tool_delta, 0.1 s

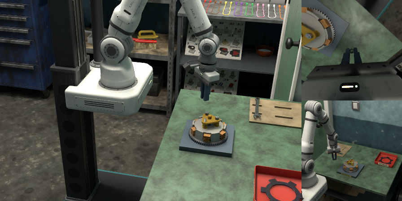R 221 784 1434, 0 100 1, -43 0 90, 12. Base. Camera 890, 0 49 87, 100 -1 0

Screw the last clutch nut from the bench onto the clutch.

R519468475500500440488 B500500500
